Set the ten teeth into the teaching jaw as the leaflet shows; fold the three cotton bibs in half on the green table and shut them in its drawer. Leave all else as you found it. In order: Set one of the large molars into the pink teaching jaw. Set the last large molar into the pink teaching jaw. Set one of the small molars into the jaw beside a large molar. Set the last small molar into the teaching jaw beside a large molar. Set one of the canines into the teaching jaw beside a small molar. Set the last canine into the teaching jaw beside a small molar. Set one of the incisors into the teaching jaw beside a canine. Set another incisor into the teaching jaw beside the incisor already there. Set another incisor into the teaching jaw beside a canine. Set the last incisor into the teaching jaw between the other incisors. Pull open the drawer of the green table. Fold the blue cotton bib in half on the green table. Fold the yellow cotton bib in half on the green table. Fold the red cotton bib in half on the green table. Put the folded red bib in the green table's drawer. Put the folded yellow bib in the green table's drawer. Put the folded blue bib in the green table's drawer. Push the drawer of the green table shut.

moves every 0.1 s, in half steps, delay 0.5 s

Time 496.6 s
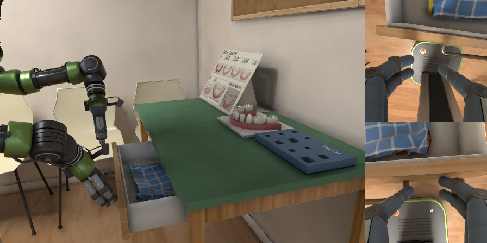C518 R445606421548587514529500404038t500472645i512527647m488527647e353525360 L426586480499600500530501405038t500528646i512473647m488473647e337533484

R543502512504500488500
R543502512504498488500
R543504512504498488500
R543504512504500488500
R545504513504500488500
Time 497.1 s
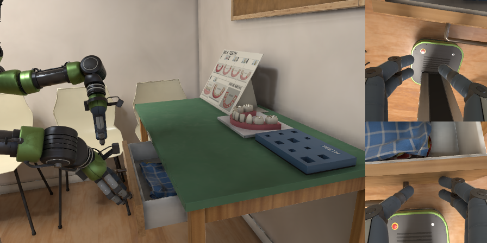C518 R455607424556581517529500404038t500472645i512527647m488527647e357527364 L426586480499600500530501405038t500528646i512473647m488473647e337533484

R543504512504500488500
R545504513504500488500
R541504512504500488500
R537504511504498488500
R533502509503498490500
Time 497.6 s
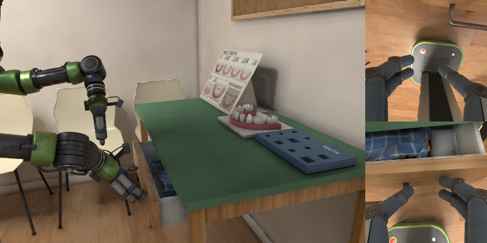C518 R464607427563576519529500404038t500472645i512528647m488527647e362530367 L426586480499600500530501405038t500528646i512473647m488473647e337533484

R525502508
R519500507503500496500
R512500504
R506500503500500498500
hold
